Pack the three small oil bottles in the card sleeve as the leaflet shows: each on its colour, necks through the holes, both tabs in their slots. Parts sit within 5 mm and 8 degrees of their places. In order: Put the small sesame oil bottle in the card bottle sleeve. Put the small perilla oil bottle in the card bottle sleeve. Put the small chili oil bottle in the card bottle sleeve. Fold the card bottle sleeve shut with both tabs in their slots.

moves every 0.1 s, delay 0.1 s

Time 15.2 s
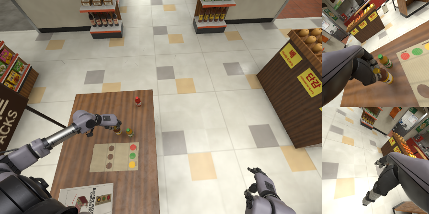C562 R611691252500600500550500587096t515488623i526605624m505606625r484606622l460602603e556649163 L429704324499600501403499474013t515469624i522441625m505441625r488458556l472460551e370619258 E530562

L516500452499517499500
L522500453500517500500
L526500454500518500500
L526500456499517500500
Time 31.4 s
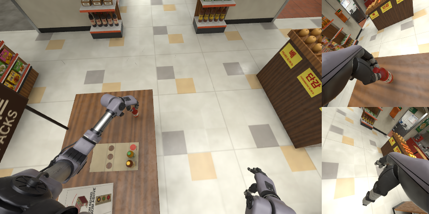C562 R611691252500600500550500587096t515488623i526605624m505606625r484606622l460602603e556649163 L455704358499600500421500439013t515468624i522439625m505440625r488459557l473462553e411645270 E530562

L497500451499518500500
L497499451499518499500t502484495r500499499l500499499
L496499450499517499500
L497501449499517499500
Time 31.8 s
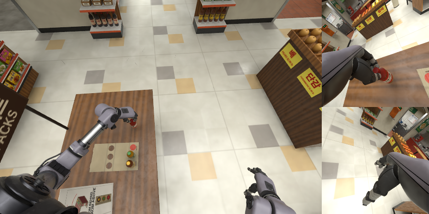C562 R611691252500600500550500587096t515488623i526605624m505606625r484606622l460602603e556649163 L453704336499600501408500461013t515468624i522439625m505440625r488458556l472460551e398643257 E530562

L498502451499517499500
L498504456499516500500
L499507460499515500500
L500509466499511499500
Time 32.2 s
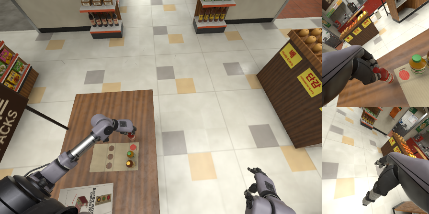C562 R611691252500600500550500587096t515488623i526605624m505606625r484606622l460602603e556649163 L452705315499600500401499485013t515468624i522439625m505440625r488458556l472460551e389639247 E530562

L501509473500508499500
L501508479500505500500
L501506484
L500503491
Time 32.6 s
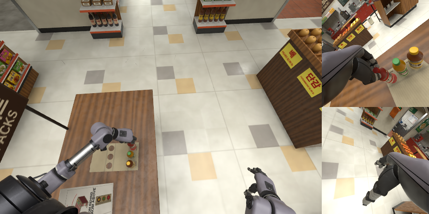C562 R611691252500600500550500587096t515488623i526605624m505606625r484606622l460602603e556649163 L453709304500600500400500496013t515468624i522439625m505440625r488458556l472460551e389639239 E530562

hold
L500500500
hold
hold
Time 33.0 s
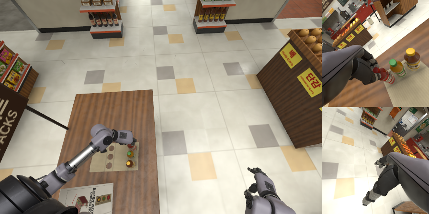C562 R611691252500600500550500587096t515488623i526605624m505606625r484606622l460602603e556649163 L453710302500600500400500496013t515468624i522439625m505440625r488458556l472460551e389639237 E530562

L500504500
L500508500
L500507500
L500504501
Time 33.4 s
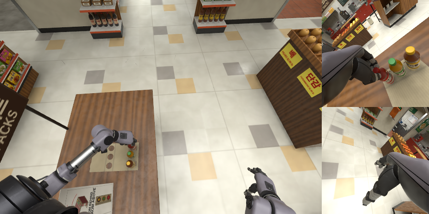C562 R611691252500600500550500587096t515488623i526605624m505606625r484606622l460602603e556649163 L453712302500600500400500496013t515468624i522439625m505440625r488458556l472460551e391640237 E530562

L500502501
L500500500
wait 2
L500501500t502488497i499506498m500506498
Lt501496499i500502499m500502499
Lt500501500i500499500m500499500
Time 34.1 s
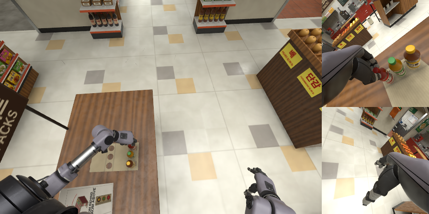C562 R611691252500600500550500587096t515488623i526605624m505606625r484606622l460602603e556649163 L453713302500600500400500496014t515468625i522438625m505440625r488458556l472460551e391641236 E530562

hold
Lt500501500i500499500m500499500
Li500499500m500499500
Lt500503500i500497500m500497500
Lt500507500i501493500m500492500r500501503l500501502
Lt500509500i501491500m500489500r500502506l500502505
Lt500506500i501494500m500492500r500503507l501502506
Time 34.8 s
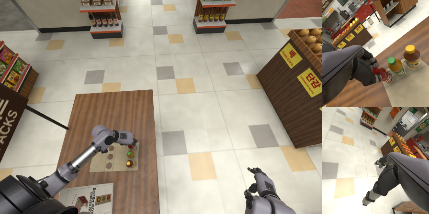C562 R611691252500600500550500587096t515488623i526605624m505606625r484606622l460602603e556649163 L453713302500600500400500496026t515474625i522433625m505433625r488458557l472461552e392641236 E530562

Lm500497500r500501506l500501505
Lr500500504l500500504
L500498500r500500503l500500502
L500489500r500500502
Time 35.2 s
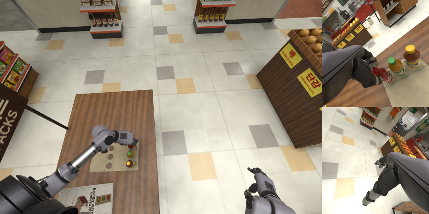C562 R611691252500600500550500587096t515488623i526605624m505606625r484606622l460602603e556649163 L453713302500600500400500496035t515478625i523428625m505428625r489460565l473462559e392641236 E530562

L498480501
L490477505
L482480510
L478489513
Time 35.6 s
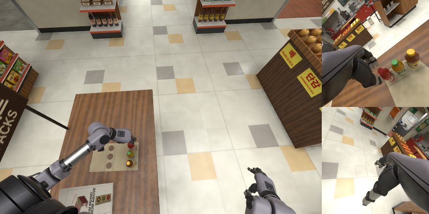C562 R611691252500600500550500587096t515488623i526605624m505606625r484606622l460602603e556649163 L450705304500600500400500496035t515478625i523428625m505428625r489460566l473462559e385636239 E530562

L479496513
L487500507
hold
hold
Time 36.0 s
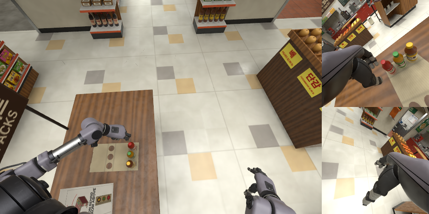C562 R611691252500600500550500587096t515488623i526605624m505606625r484606622l460602603e556649163 L443703308500600500400500496035t515478625i523428625m505428625r489460566l473462559e375627247 E530562

hold
L491505501500502500500t500497500i500502500m500502500
L480510502500503500500t500494500i500505500m500506500
L471514503500505500500t500491500i499508500m500509500
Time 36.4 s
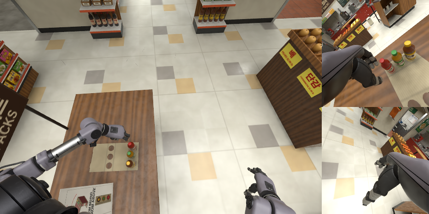C562 R611691252500600500550500587096t515488623i526605624m505606625r484606622l460602603e556649163 L440704308500600500400500498033t515477625i523429625m505429625r489460566l473462559e374626248 E530562

L465518503500507500500t500489500i499510500m500510500
L461523503500507500500t500490500i499511500m500506500
L459526500500508500500t500495500i499505500m500506500
L464530494500508500500m500501500
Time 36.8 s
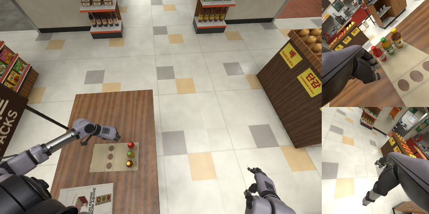C562 R611691252500600500550500587096t515488623i526605624m505606625r484606622l460602603e556649163 L424713309500600500400500507010t515465625i522441626m505439626r489460566l473462559e370620253 E530562

L472533488500508500500t501494498i500503499m500504499r500500499
L487532483499506500500t500498500i500502500m500502500r500500501
L497530482500503501500t500496499i500502499m500503499r500500499
L501527487500501501500t501493498i500504499m500504499r500500498l500500498
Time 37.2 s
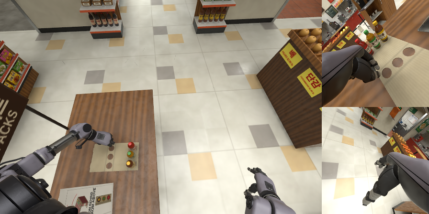C562 R611691252500600500550500587096t515488623i526605624m505606625r484606622l460602603e556649163 L415727304501600500401501517003t515462624i521443625m505443625r489460566l473462559e375626252 E530562

L501524493t500501500i500500501m500501500r500500499l500500501
L500518498i500499501m500499501r500500501l500500501
L500512499m500498501
L500506500
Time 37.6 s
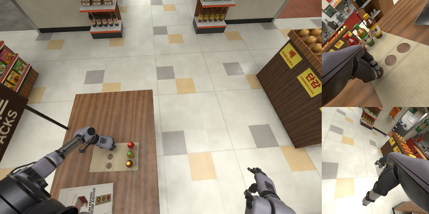C562 R611691252500600500550500587096t515488623i526605624m505606625r484606622l460602603e556649163 L415737301500600500402500518002t515461624i521444626m505444625r489460565l473462559e382633250 E530562

hold
hold
L501502504i500499500
L503502510t500502501
L506501516501499500500t499502501
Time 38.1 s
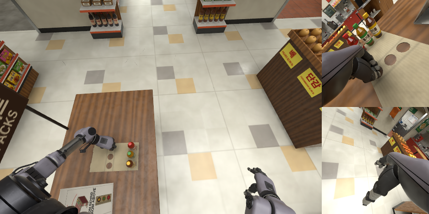C562 R611691252500600500550500587096t515488623i526605624m505606625r484606622l460602603e556649163 L415737301500600499402500518002t516462624i521444625m505444625r489460566l473462560e383634250 E530562

L508501519
L509501519t497503501
L510501518500499500500m500497501
L511501518500498500500
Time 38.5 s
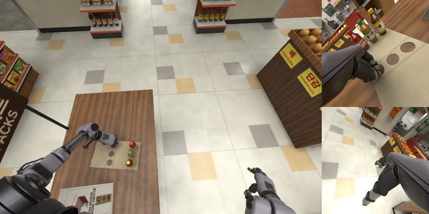C562 R611691252500600500550500587096t515488623i526605624m505606625r484606622l460602603e556649163 L418737308500600500402500517003t516462624i521443625m505445625r489460566l473462560e387637254 E530562

L511502517
L511502517501499500500
L511502517501499500500t497502500
L513502516
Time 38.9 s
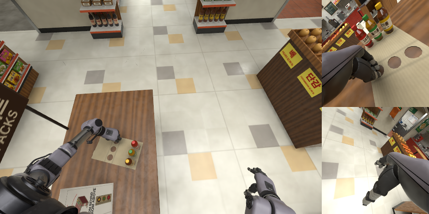C562 R611691252500600500550500587096t515488623i526605624m505606625r484606622l460602603e556649163 L422737315499600500401500515005t516463625i521443625m505443625r489460566l473462560e392639259 E530562

L514502516500499499500
L514502516501498499500t497500500
L515502515501498500500
L515502514
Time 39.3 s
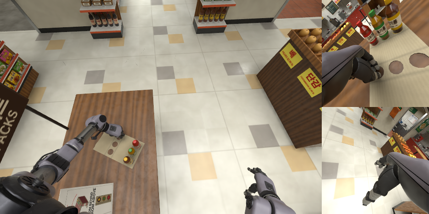C562 R611691252500600500550500587096t515488623i526605624m505606625r484606622l460602603e556649163 L427737322500600500401500514006t515465625i521443625m505443625r489460566l473462560e398641263 E530562

L515502514t499499499m500499501
L516502514500499499500t499498499
L517502512500498499500
L517501512t500499500
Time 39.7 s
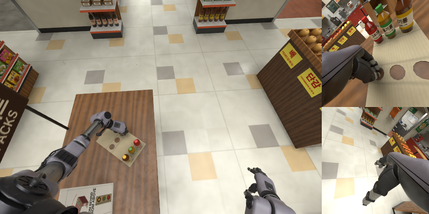C562 R611691252500600500550500587096t515488623i526605624m505606625r484606622l460602603e556649163 L433737328500600500401500513003t513464624i521445625m505445624r489460566l473462560e404643268 E530562

L517501512500499500500t501499500
L518501511500499500500i500496502m500496502
L517501510500498500500t502500500i500495502
L515502508i501494502m500496502
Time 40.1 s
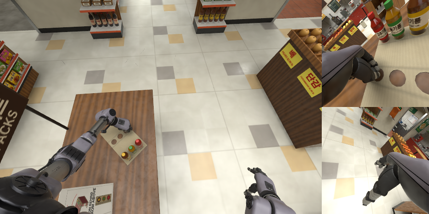C562 R611691252500600500550500587096t515488623i526605624m505606625r484606622l460602603e556649163 L439737332500600500401500511002t514463624i521447624m505445625r489460566l473462560e411644272 E530562

L511502506i501493502
L507502503
Li501492502m500496502
hold
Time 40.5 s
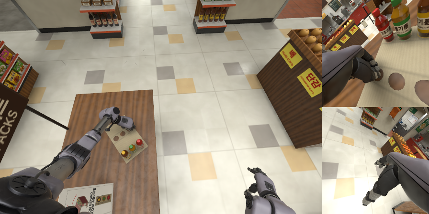C562 R611691252500600500550500587096t515488623i526605624m505606625r484606622l460602603e556649163 L444737335500600500401500510002t515463624i521446624m505444625r489460566l473462560e415645274 E530562

Li501491502
L503502499
L506502498i501491503m500496503
L511502496i501491503
L515502494
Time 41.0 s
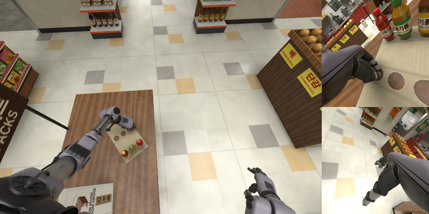C562 R611691252500600500550500587096t515488623i526605624m505606625r484606622l460602603e556649163 L444737335500600500401500510004t515463624i521444625m505443625r489460566l473462560e415645273 E530562

L517503494
L518503496i501492502m500498500
L519503497m500499500
L519503500
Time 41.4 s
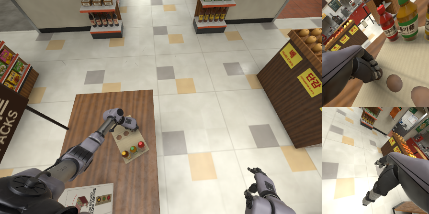C562 R611691252500600500550500587096t515488623i526605624m505606625r484606622l460602603e556649163 L451737334500600500401500510005t515463624i521444625m505442627r489460566l473462560e418647271 E530562

R500500500500501501500 L518502502
R499499506500504506500 L517502505
R499497511501507512500 L516502506
R499498514501509515500 L514501507i500495501m500497501
